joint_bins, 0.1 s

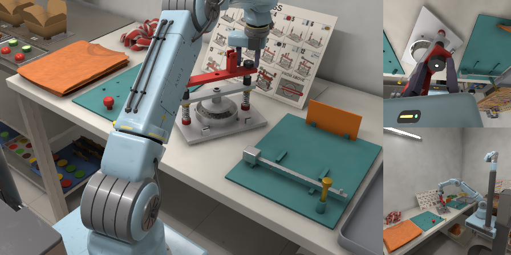R joints -17 47 -14 63 -14 84 138, 691 111 1031, 1 -1 -100, 37 -93 1, 41. Torso joints 534. Base. Camera -248 -421 1580, 62 51 -59, 63 -78 -2

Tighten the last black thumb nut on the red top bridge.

130 129 132 125 125 129 115 145 128 128 128 128
